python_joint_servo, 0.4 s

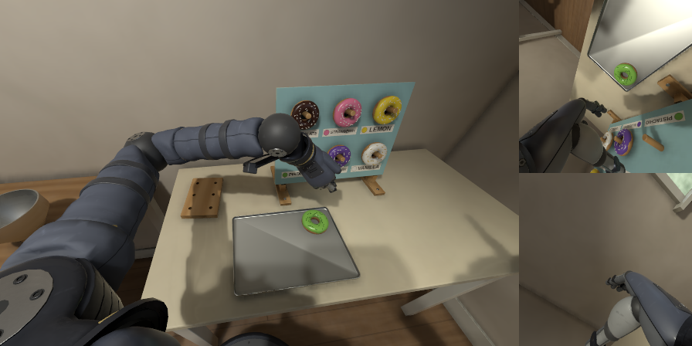R joints 50 68 -4 137 19 -102 138, 473 -429 471, 100 2 -1, 2 -100 -3, 96, tips 15 -12 123, 21 106 124, 4 106 125, -13 107 122, -28 104 102. L joints 81 37 -70 121 61 -72 -69, 541 45 213, 92 -4 -40, 31 71 63, 94, tips 15 8 124, 24 -101 125, 7 -101 125, -10 -40 66, -21 -39 60. Torso joints 594. Head 24 42. Camera 127 34 533, 68 30 -67, 41 -91 0
right.servo_j([0.867, 1.180, -0.072, 2.388, 0.339, -1.785, 2.408])
right.gripper.move(0.096)
right.move_thumb(0.015, -0.012, 0.123)
right.move_index(0.021, 0.106, 0.124)
right.move_middle(0.004, 0.106, 0.125)
right.move_ring(-0.013, 0.107, 0.122)
right.move_little(-0.028, 0.104, 0.102)
left.servo_j([1.417, 0.652, -1.221, 2.118, 1.060, -1.255, -1.197])
left.gripper.move(0.094)
left.move_thumb(0.015, 0.008, 0.124)
left.move_index(0.024, -0.101, 0.125)
left.move_middle(0.007, -0.101, 0.125)
left.move_ring(-0.010, -0.040, 0.066)
left.move_little(-0.021, -0.039, 0.060)
torso.move(0.594)
head.move(0.419, 0.735)

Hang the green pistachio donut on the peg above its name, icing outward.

left.servo_j([1.281, 0.659, -1.184, 2.103, 1.096, -1.149, -1.038])
left.gripper.move(0.093)
left.move_index(0.024, -0.102, 0.125)
head.move(0.416, 0.735)
